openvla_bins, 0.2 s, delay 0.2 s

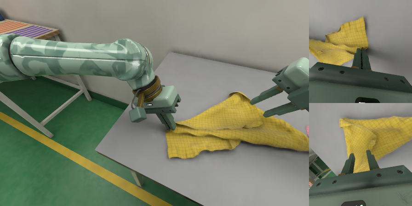R 287 9 334, -21 41 89, 65 74 -19, 34. L 48 65 369, 46 73 51, -78 7 62, 2. Base. Head 0 48. Camera 489, 0 -67 -74

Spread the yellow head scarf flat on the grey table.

128 126 128 126 120 103 86 128 128 128 128 128 128 12 128 128 128 128 128
